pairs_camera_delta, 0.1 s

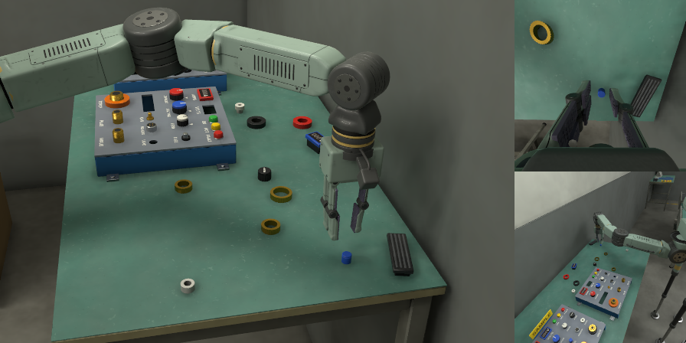R 140 82 1014, -1 86 52, 98 -10 19, 30. Base. Camera 664, 1 -85 -52

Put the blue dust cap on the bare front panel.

position x=+12 y=+20 z=-4 rotation rx=-0.1 ry=+0.3 rz=-0.4 | base forward=+0 left=+0 turn_left=+0.0
